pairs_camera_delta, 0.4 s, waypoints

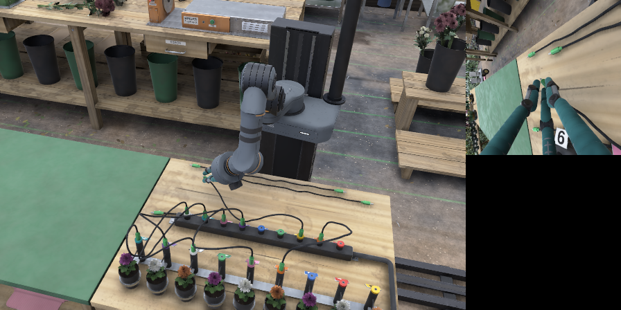R -90 78 1476, -45 21 87, 89 13 44, 15. Base. Camera 1861, 2 -78 -63

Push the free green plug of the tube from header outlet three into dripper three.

position x=+85 y=-3 z=-118 rotation rx=-14.7 ry=+6.9 rz=-8.5 grip=-15 | base forward=+0 left=+0 turn_left=+0.0
